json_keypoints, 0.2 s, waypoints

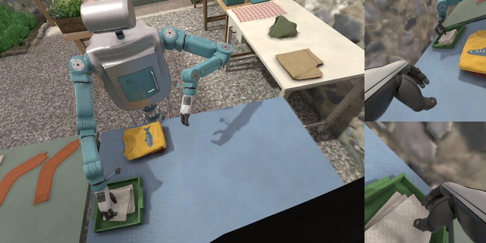R 665 -316 64, 5 -1 -100, 98 -20 5, 37, tips 15 21 125, 21 73 126, 4 73 126. L 440 162 203, 4 -2 -100, -83 56 -5, 36, tips 15 -21 124, 21 -72 125, 4 -73 125. Base. Camera 988 15 938, -59 13 -80, 36 92 -12
{"right": {"points": [659.0, -314.3, 183.4, 637.2, -310.2, 62.0, 693.2, -321.6, 65.1], "thumb": [15.0, 20.8, 124.8], "index": [21.2, 72.9, 125.6], "middle": [4.3, 73.1, 125.8]}, "left": {"points": [434.4, 164.7, 322.4, 416.4, 177.4, 201.1, 463.1, 146.2, 204.0], "thumb": [15.0, -21.1, 124.1], "index": [21.0, -72.1, 125.1], "middle": [4.1, -72.5, 125.0]}, "base": [0.0, 0.0, 0.000]}

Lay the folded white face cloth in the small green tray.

{"right": {"points": [635.8, -292.2, 186.7, 603.8, -285.7, 64.8, 680.0, -301.9, 68.9], "thumb": [15.1, 10.4, 124.3], "index": [21.2, 83.6, 125.6], "middle": [4.3, 83.6, 125.8]}, "left": {"points": [433.8, 165.1, 322.6, 415.6, 177.8, 201.3, 463.0, 146.5, 204.2], "thumb": [15.2, -21.1, 124.1], "index": [21.0, -72.0, 125.1], "middle": [4.1, -73.4, 124.9]}, "base": [-0.1, -0.5, 0.000]}
